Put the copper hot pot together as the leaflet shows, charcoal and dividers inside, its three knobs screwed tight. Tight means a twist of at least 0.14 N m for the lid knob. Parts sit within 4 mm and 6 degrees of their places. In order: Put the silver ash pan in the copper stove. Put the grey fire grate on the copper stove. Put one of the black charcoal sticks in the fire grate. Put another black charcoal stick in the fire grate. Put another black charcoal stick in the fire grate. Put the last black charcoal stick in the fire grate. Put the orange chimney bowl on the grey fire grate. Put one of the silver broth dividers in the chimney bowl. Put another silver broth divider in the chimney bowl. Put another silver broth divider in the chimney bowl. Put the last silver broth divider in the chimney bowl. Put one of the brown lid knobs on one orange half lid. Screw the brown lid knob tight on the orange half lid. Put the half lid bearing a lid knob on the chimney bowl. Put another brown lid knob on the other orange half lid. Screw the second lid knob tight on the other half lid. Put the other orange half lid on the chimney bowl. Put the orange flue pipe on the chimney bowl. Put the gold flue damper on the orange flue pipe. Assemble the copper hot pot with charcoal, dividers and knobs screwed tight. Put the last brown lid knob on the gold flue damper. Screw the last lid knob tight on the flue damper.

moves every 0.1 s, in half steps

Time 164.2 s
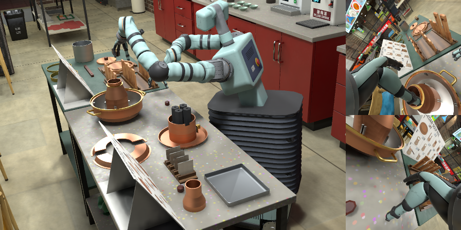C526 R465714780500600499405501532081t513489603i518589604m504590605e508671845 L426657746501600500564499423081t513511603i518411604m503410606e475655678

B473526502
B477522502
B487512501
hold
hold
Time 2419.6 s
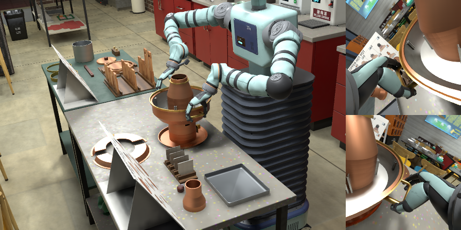C526 R480691705511594469407499462054t512507604i518580605m503569604e492630799 L510691633499600499592501539055t513493604i517421604m504430605e581642586

R502502503 L502502503
R503502501 L504502502
R503502501 L503502501
R504502502500500500500 L503502501
R504502502 L503502501
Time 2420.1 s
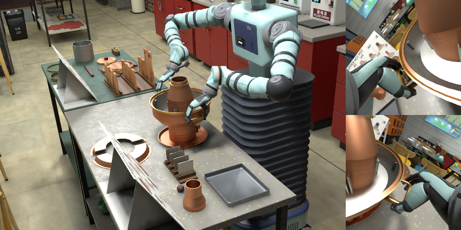C526 R480694705512595469407499462054t512507604i517580605m503569604e492632799 L510694633499600499592501539055t513493604i517421604m504430605e581644586

R503500501 L504502502
R503502501 L504502502
R504502502 L503502501
R502502503 L504502502
R501498502 L504498502
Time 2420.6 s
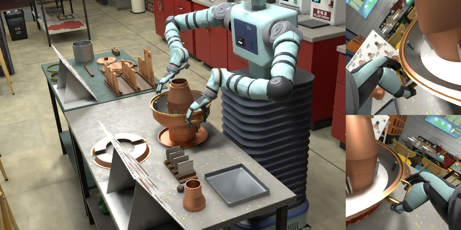C526 R480696705511594469407499462054t512508604i517580604m503569604e492634799 L510696633499600499592501539054t513493604i517421604m503430605e582646587

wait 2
R503498501t501513499i500487501 L503500501500500500500t499485499i500513501m500502500
Rt499500500i500500501m500499500 Lt500501500i500500501m500501500
Rt500499500i500501500m500501500 Li500499500m500499500
Rt500499500i500501500m500502500 Lt500501500i499500500m500498500
Rt500499500m500503500 Lt500501500i499500500m500497500
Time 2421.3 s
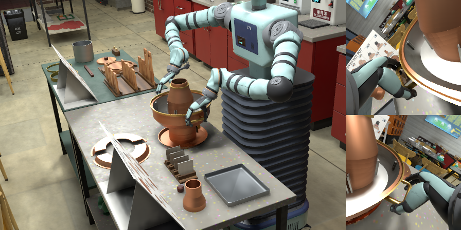C526 R480696705511594469407499462059t512505604i518583604m503569604e492634799 L510696633499600499592501539059t512495604i518418604m503429605e582646587

R503496501t500498500i500501500m500504500 Lt500502500i500499500m500497500
Rt500491500i500506500m500511500 Lt500509500i500495500m500491500
Rt501489500m500511501 Lt500509500i500497501m500490500
Rt501493500 Li500499501
Rt501498500i500499500 L503496501t500502500i501500500
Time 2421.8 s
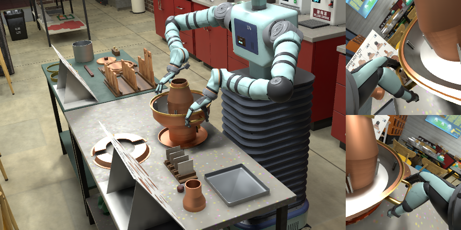C526 R480696705511594469407499462079t513495604i518590604m503582605e492634799 L510697633499600499592501539077t512504604i517412604m503418605e582646587

Rt500501500
R503494501i499498501 L503494501i501501500
R503472501 L503472501i500503501
R499452503i500499501 L500448500500502500500i500504501
R492448510503500501500e496454505 L494444494500514500500i500502501
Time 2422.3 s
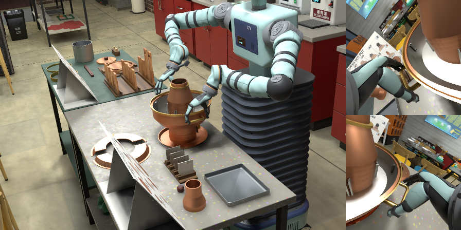C526 R479691705511595469407499462078t513496604i517588605m503583605e492631800 L510691633499600499592501539076t512504604i518414605m503417605e581643586

R482454519507500503500i500497501m501499500 L486450490502528499500
R470474527509500503500i500497501 L478460486502540499500i500501501
R460496537512500504500i500497500 L472472480500550500500i500503500
R450512543516500506500 L470480477501554502500
R446520548517500508500i500499500 L470486477500556500500t500495501m500504501
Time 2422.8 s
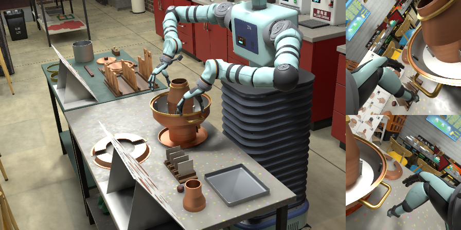C526 R470687714508598479408499462074t513496604i517583606m504582605e493622803 L503682629500600500600500500074t512504604i518418605m503417605e585633582

R442524551517500508500 L471492478500554500500t500489501i500506500m500509501
R442524553517500508500 L472496480501550502500t500487500i500511500m500512500
R444524552517502508500i500499500 L472502480501548502500t500489500i500513500m500512500
R446522548516502506500 L473510482501546502500t500490500i500512500m500512500
R458516538513500506500 L476518482501546502500t500489500i500512500m500512500
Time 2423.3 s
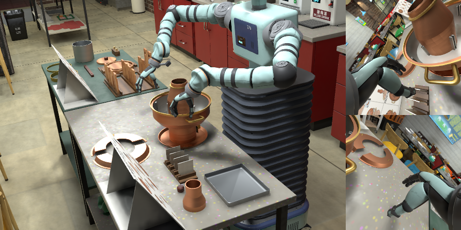C526 R453695729502600495407500462074t513496604i517582606m504582605e494621805 L495683623500600501588500453045t512490605i518431605m503432605e582631583

R473510525511500505500t500504501i500499500m500497500 L476528482500546500500t500490500i500512500m500512500
R487504513t500510501i500494500m500492500 L475540481498548501500t500490500i500512500m500506500
Rt500513500i500490500m500488500 L475550481498550501500t500492500i500505500m500506500
Ri500490500m500488500 L472558480498552501500t500496500i500504500
Rt500508500i500491500m500495500 L472558480498550501500t501498499m500502499
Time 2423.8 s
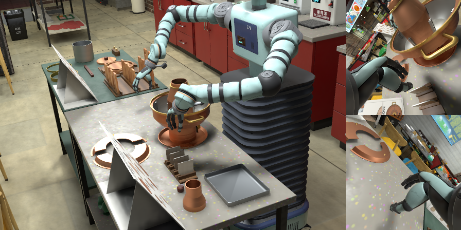C526 R449696732500600500407500462055t513506605i517574606m504573605e494621805 L488694618501600501561501421020t512477605i518445605m503444606e570642590

Rt500503500i500497500m500496500 L478546486498540501500t501491497i499508498m501504498
Rt500502500i500497500 L487530492498528501500t501497499i500502499m500501499
Rt500502500i500499500 L497512495497514499500t501492499i500504499m500503500
Rt500510499i500494499m500496499 L502500499t501490497i500505498m500504499
Rt500501500i500499500m500499500
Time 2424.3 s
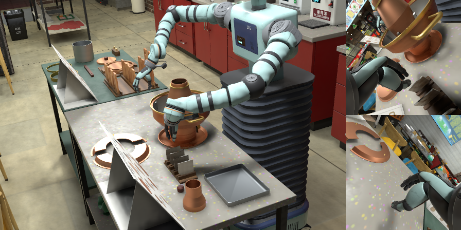C526 R449696732500600500407500462044t513512605i517568606m504567605e494621805 L483704615501600501537501407008t513470603i518450604m503448604e560646598

Rt500498500 Lt499507502i500495502m500498501
Rm500502500 Lm500496502
Li500494502
L502496499
R502498499 L502496499
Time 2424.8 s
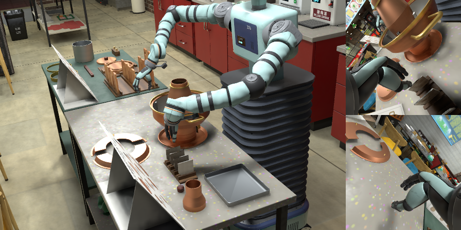C526 R449696732500600500407500462043t513512605i517567606m504567605e494621805 L483704615501600500537500407015t513474605i518447605m503447605e560646598

hold
hold
hold
L500516500499500503500
L500536500
L500542500498498501500
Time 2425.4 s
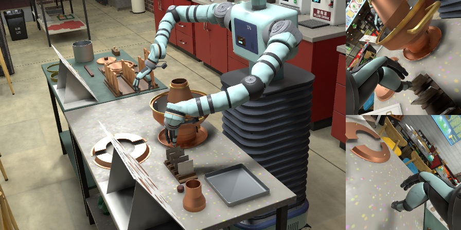C526 R449697732500600500407500462043t513511605i517567606m504568605e494622805 L483709615500600500537500407016t513475605i518447605m503447605e560648600

L501540502t500496500i500503500m500503500
L503534501t500494500i500505500m500505500
L503526501t500494500i500505500m500506500
L503512501t500495500i500506500m500506500
Lt500495500i500506500m500506500
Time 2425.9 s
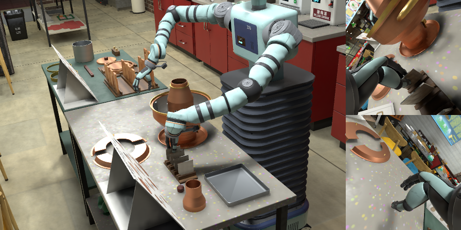C526 R449697732500600500407500462043t513511605i517567606m504568605e494622805 L483717615500600500538500407003t513468605i518453606m503453606e558652604

Lt500495500i500506500m500506500
Lt500495498i500504498m500502498
Lt502483492i499511494m500505496
L503498501t504472485i498517490m501508494
Lt504470483i498519490m501510495
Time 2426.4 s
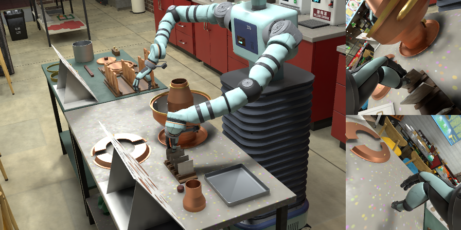C526 R449697732500600500407500462043t513511605i517567606m504568605e494622805 L483717615500600500538500407000t513465604i518456605m503455605e558652603

hold
Lt504472484m500510495
hold
L503482501
L503456501
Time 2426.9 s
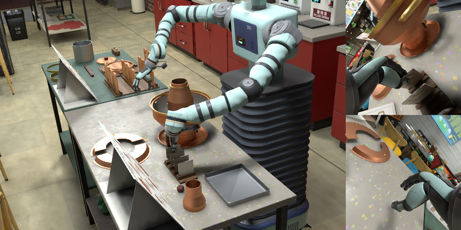C526 R449697732500600500407500462043t513511605i517567606m504568605e494622805 L483714615500600500538500407000t513465604i518456605m504455605e558652603

L502436506500502500500
L502430513500506500500
L499424524500508500500
R501496502 L496412534502512499500
L495406539502514499500e481452493
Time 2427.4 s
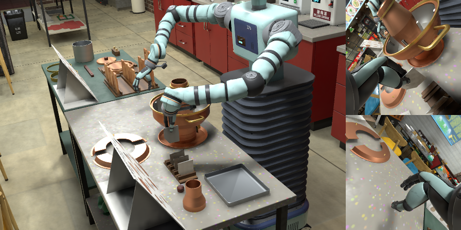C526 R449696732500600500407500462043t513511605i517567606m504568605e494622805 L482693621500600499531499405000t513465604i518456605m504455605e559643598

L495404542502514499500
L496402544502516499500
L497404545500516500500
L495406549500518500500
L493412558502520499500
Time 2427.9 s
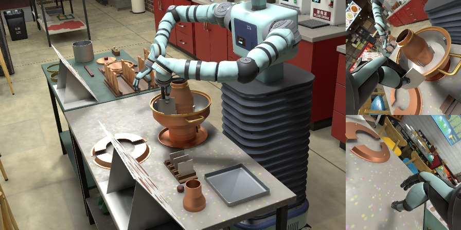C526 R449696732500600500407500462043t513511605i517567606m504568605e494622805 L480668634500600499515499401000t513465604i518456605m504455605e553630598

L491420566502524499500
L490428574502528499500
L489436580499528498500
L490440579499526498500
L491450573500526500500
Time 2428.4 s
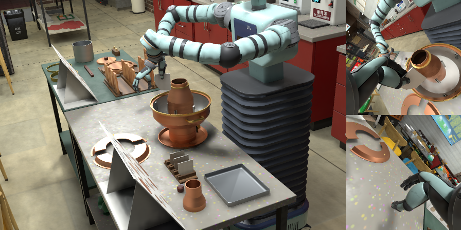C526 R449696732500600500407500462043t513511605i517567606m504568605e494622805 L476650655501600499490499401000t513465604i518456605m504455605e541619610

L493466565500524500500
L494490559500520500500
L495514554500518500500
L494536552500518500500e474530558
Re496494493 L493558555500520500500e476538564
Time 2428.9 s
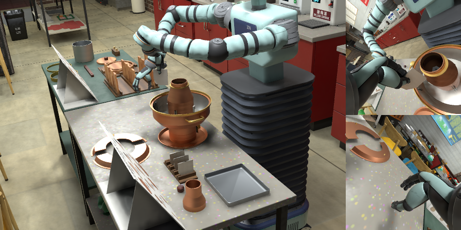C526 R449697732500600500407500462043t513511605i517567606m504568605e494622805 L474654671501600498470499405000t513465604i518456605m504455605e532619626

L495574549501518502500e481538558
L497582536501512502500
L501574519498508501500
L503554505
L504532499501500502500
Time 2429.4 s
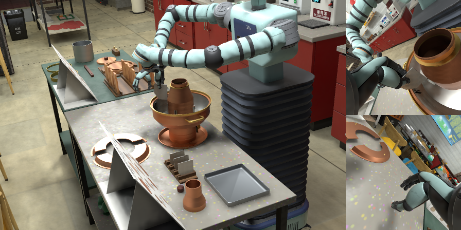C526 R449696732500600500407500462043t513511605i517567606m504568605e494620805 L473673678502600498462499408000t513465604i518456605m504455605e529629637

hold
L504498499
hold
Lt503473485i498520489
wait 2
L505496497
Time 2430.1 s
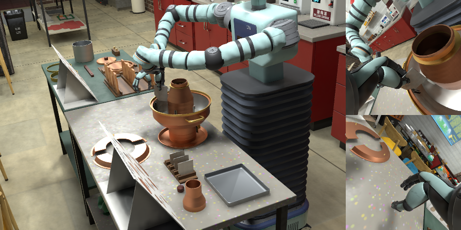C526 R449696732500600500407500462043t513511605i517567606m504568605e494621805 L473674678501600499462499408000t513465604i518456605m504455605e530630637

hold
hold
hold
L506496498502500499500
L505498497506500498500
L504502495508502497500
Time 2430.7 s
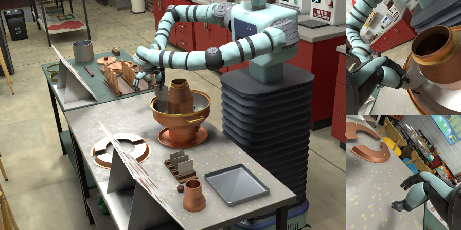C526 R449696732500600500407500462043t513511605i517567606m504568605e494620805 L473674678502600501462501408000t513465604i518456605m504455605e530631636

L502502496509502496500
L503500498509500496500
L505502497509500496500
L505502497508502497500
L503500498
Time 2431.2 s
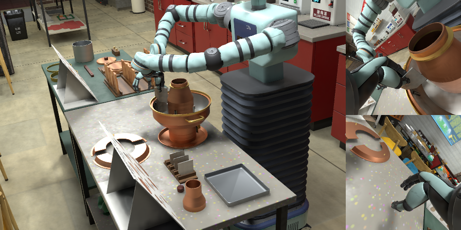C526 R449696732500600500407500462043t513511605i517567606m504568605e494621805 L473676678506599509461511409000t513465604i518456605m504455605e529632639

L504500499
L504502499
L505502497
L506502498
L504502499
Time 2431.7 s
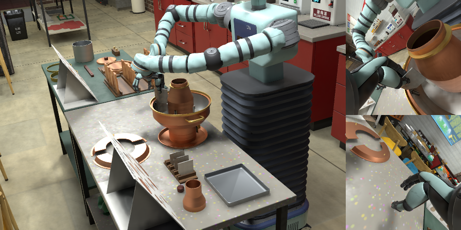C526 R449696732500600500407500462043t513511605i517567606m504568605e494620805 L473677677506599509461511409000t513465604i518456605m504455605e529632640

L504504499
L504506499
L506506498
L506506498
L504506499
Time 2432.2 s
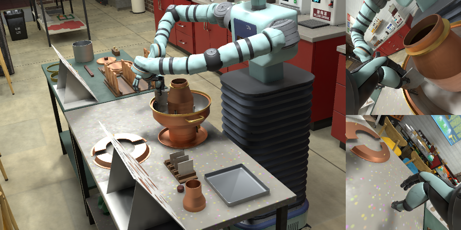C526 R449696732500600500407500462043t513511605i517567606m504568605e494621805 L473680677506599509461511409000t513465604i518456605m504455605e529633641

L504504499
hold
hold
hold
hold
L506500501500502500500
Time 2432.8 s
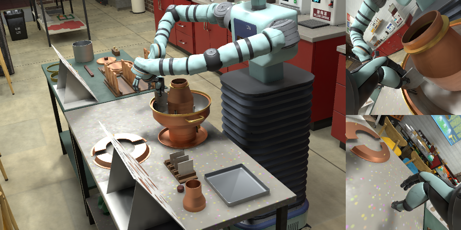C526 R449696732500600500407500462043t513511605i517567606m504568605e494621805 L472681678506599509461511409000t513465604i518456605m504455605e529633642

L506502501499502498500
L506500501
L506500501
L506500498
L508500497t504474486m500511494
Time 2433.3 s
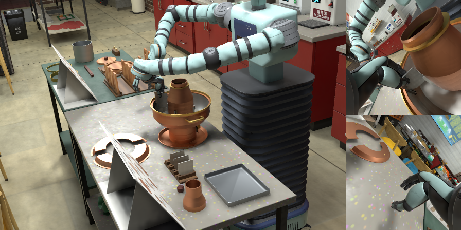C526 R449696732500600500407500462043t513511605i517567606m504568605e494621805 L472683678507599509460511409000t513465604i518456605m504455605e529633645

L506500498
L506500498
L507504500
L507506500
L506506498
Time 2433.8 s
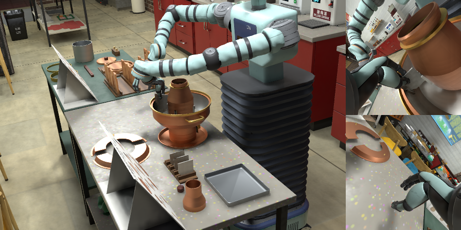C526 R449696732500600500407500462043t513511605i517567606m504568605e494621805 L473684678507599509460511409000t513465604i517456605m501456605e529634646

L506506498
L506506501
L506506498
L506506498
L507506500
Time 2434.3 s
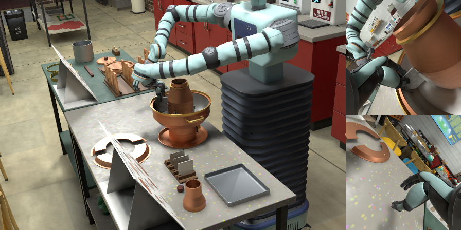C526 R449696732500600500407500462043t513511605i517567606m504568605e494621805 L472687678507599509460511409000t513465604i517456605m501456605e528633650

L507506500
L506506498
L507506500
L509506499
L509506499t503474486
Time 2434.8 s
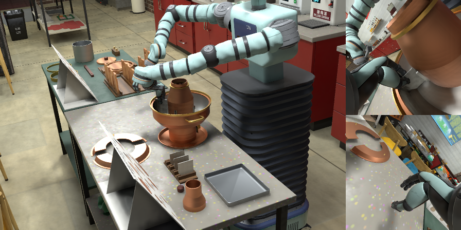C526 R449696732500600500407500462043t513511605i517567606m504568605e494621805 L473691678507599509460511409000t513465604i517456605m501456605e528633653

L509502499
L509498499
hold
hold
hold
hold
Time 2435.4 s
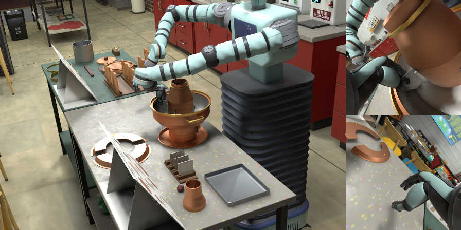C526 R449696732500600500407500462043t513511605i517567606m504568605e494621805 L473692678507599509460511409000t512465604i517456605m501456605e528634654

R503498498e501514502 L507496500e501508490
R503500498e507536507 L507498500e503514486
R502502499e511548512 L507500500e503520491
R503502501e512550511 L507502500t503474486m503511494e504522495
R503502501e511548509 L506502498e503522498
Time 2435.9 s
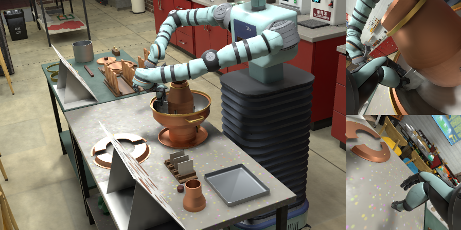C526 R449697732500600500407500462043t513511605i517567606m504568605e496629807 L473693678507599509460511409000t512465604i517456605m502456605e529638651

R504502499e511544505 L506500498e503518501
Re509540503 Le502512503
Re508530502
R502498499
hold
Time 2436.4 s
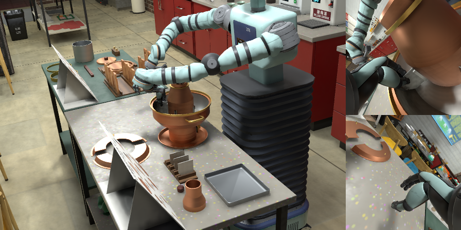C526 R449698732500600500407500462043t513511605i517567606m504568605e499638809 L473693678507599509460511409000t512465604i518456605m503456605e529641651

hold
Lt502477489i499517491m501509495
Lt500490496i499508497m500504498
Lt500501500i500499500m499500500
Lt500501500m500499500
Lt500501500i501498500m500498500
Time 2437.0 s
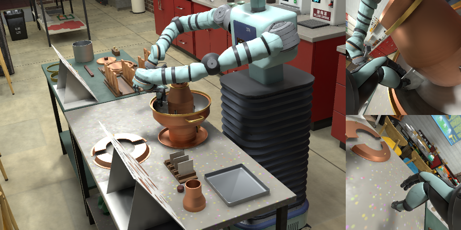C526 R449698732500600500407500462043t513511605i517567606m504568605e499638809 L473693678507599509460511409000t512467604i517454605m504454605e529641651

L506492498t500499500i500501500m500500499
L506470498t500501500i500498500m500498500
L508448497t500507500i500493500m500493500e508510476
L511438488500496500500t500509499i500492499e509510460
L513432477500492500500t500506500i500494500e508504451
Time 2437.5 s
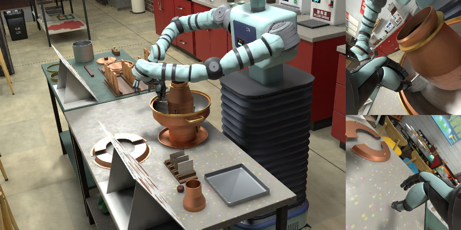C526 R449698732500600500407500462043t513511605i517567606m504568605e499638809 L473682676506599508462510408013t512474604i517447605m503448605e531644646

L514424464500490500500i500498500e510492443
L516418456500486500500e510482433
L515424454500486500500e510474436
L514436457500486500500
L514452452500484500500
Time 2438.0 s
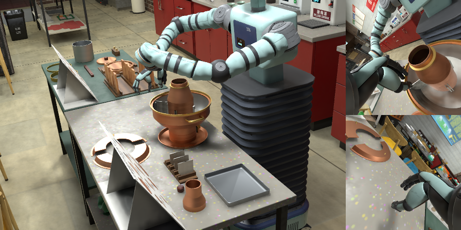C526 R449698732500600500407500462043t513511605i517567606m504568605e499638809 L476664666504600508473508404016t512475604i517446605m503447605e534640628

L514472445498484501500
L515500437498482501500
L518524430498478501500
L520540422497476499500
L521546416497474499500
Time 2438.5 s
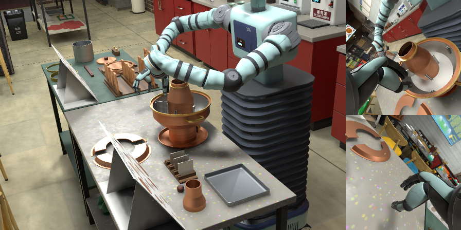C526 R449698732500600500407500462043t513511605i517567606m504568605e499638809 L480668645502600506494506400016t512475604i517446605m503447605e543646615

L521550416496474501500
L519552417496474501500
L519556420496474501500
L518560426496476501500e534536489
L517564428497478502500
